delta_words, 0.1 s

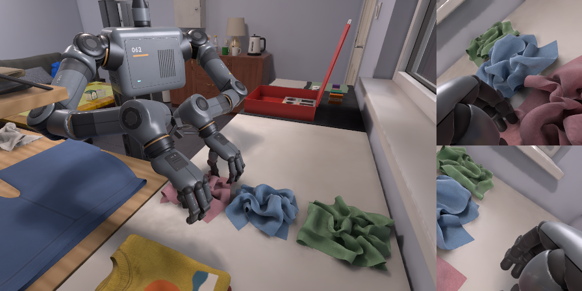R -57 365 400, 4 100 -3, 78 -5 -63, 27, tips 17 25 123, 25 69 125, 6 69 125, -15 69 121. L 16 421 588, 1 100 -3, -87 2 49, 29, tips 16 -24 124, 26 -69 125, 6 -70 125, -15 -70 121. Base. Camera 1199, 0 47 88, 100 0 0

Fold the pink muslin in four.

R down 1 open 1t500499500i500500500m500500500r500500500 L down 3 tipaway 0 close 1t501499500i500501500m500501500r500501500 B500500500
